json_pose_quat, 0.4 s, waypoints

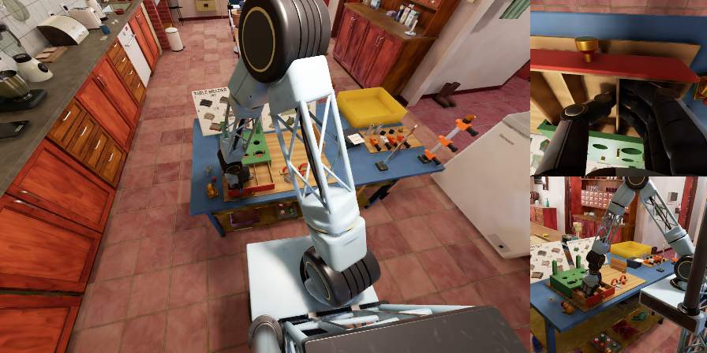R 555 241 60, 28 -9 -96, -3 99 -11, 0, tips 0 -12 176, 30 10 178, 0 10 178, -30 10 177. Base. Camera 12 194 861, 57 -8 -82, -14 -99 0
{"arm": {"position": [0.555, 0.241, 0.060], "rotation": [0.140, -0.023, 0.989, -0.051], "gripper": 0.000, "thumb": [0.000, -0.012, 0.176], "index": [0.030, 0.010, 0.178], "middle": [0.000, 0.010, 0.178], "ring": [-0.030, 0.010, 0.177]}, "base": [0.000, 0.000, 0.000]}

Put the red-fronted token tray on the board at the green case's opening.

{"arm": {"position": [0.588, 0.243, 0.060], "rotation": [0.143, -0.023, 0.988, -0.052], "thumb": [0.000, 0.010, 0.165], "index": [0.030, 0.000, 0.174], "middle": [0.000, 0.000, 0.174], "ring": [-0.030, 0.001, 0.173]}}
